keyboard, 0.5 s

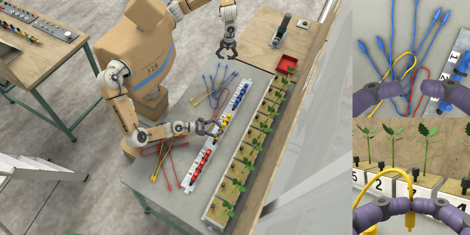R 248 1122 619, 100 2 -1, -1 -1 -100, 0, tips 0 -8 131, 0 8 132. L 300 1041 1050, 6 100 -3, 98 -6 -18, 18, tips 0 18 130, 0 -17 130. Base. Camera 2083, 0 85 52, 100 0 0

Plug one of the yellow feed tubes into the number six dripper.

R> a3 f18
